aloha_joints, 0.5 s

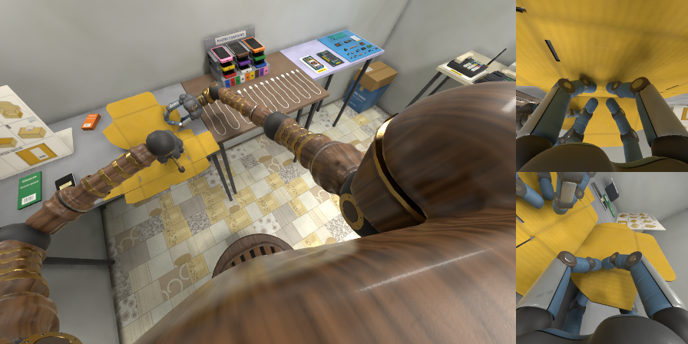R joints 13 57 -55 41 120 -70 -15, 861 84 876, 0 96 -26, 97 7 24, 9, tips 0 -14 173, 15 -2 173, 0 15 174, -14 2 173. L joints 43 63 -98 119 22 -94 40, 714 131 850, 63 14 -76, -68 57 -46, 30, tips 0 24 178, 26 -1 179, 0 -25 179, -25 0 179. Torso joints 270. Base. Head -26 61. Camera 94 -29 1497, 43 -22 -87, -44 -90 0
[0.757, 1.099, -1.708, 2.077, 0.382, -1.637, 0.690, 0.15, 0.000, 0.024, 0.178, 0.026, -0.001, 0.179, 0.000, -0.025, 0.179, -0.025, 0.000, 0.179, 0.235, 0.993, -0.966, 0.721, 2.087, -1.218, -0.258, 0.05, 0.000, -0.014, 0.173, 0.015, -0.002, 0.173, 0.000, 0.015, 0.174, -0.014, 0.002, 0.173, 0.270, 0.000, 0.000, 0.000, -0.460, 1.062]

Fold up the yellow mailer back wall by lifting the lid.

[0.854, 1.121, -1.762, 2.215, 0.392, -1.625, 0.658, 0.20, 0.000, 0.033, 0.182, 0.028, 0.004, 0.180, 0.000, -0.025, 0.179, -0.025, 0.000, 0.179, 0.239, 0.991, -0.967, 0.727, 2.084, -1.217, -0.258, 0.24, 0.000, -0.036, 0.179, 0.031, 0.000, 0.178, 0.004, 0.033, 0.177, -0.034, 0.000, 0.179, 0.270, 0.000, 0.000, 0.000, -0.460, 1.062]
